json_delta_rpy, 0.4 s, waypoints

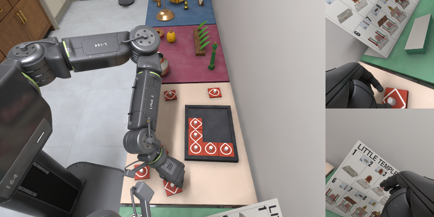R 556 -121 277, 0 0 -100, 100 0 0, 81, tips 13 -10 103, 18 89 104, 3 90 105, -11 90 102, -24 88 86. L 472 67 44, 0 1 -100, -96 28 0, 13, tips 12 -22 104, 13 -57 105, 5 -37 62, -8 -34 55, -18 -33 50. Base. Camera 531 -122 703, -19 57 -80, 97 22 -7

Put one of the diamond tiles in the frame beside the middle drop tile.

{"right": {"position": {"x": -0.1, "y": 0.1, "z": 0.0}}, "left": {"position": {"x": -0.8, "y": 0.2, "z": -13.7}, "rotation": {"roll": -0.1, "pitch": 0.1, "yaw": 0.0}, "grip": 0.15, "thumb": {"thumb_x": 0.1, "thumb_y": -0.1, "thumb_z": 0.0}, "index": {"index_x": -0.4, "index_y": 0.4, "index_z": -0.2}, "middle": {"middle_x": -0.1, "middle_y": -0.3, "middle_z": 0.2}, "ring": {"ring_x": 0.0, "ring_y": 0.0, "ring_z": 0.2}, "little": {"little_x": 0.6, "little_y": -0.2, "little_z": -0.6}}, "base": {"forward": 0.0, "left": 0.1, "turn_left": 0.0}}
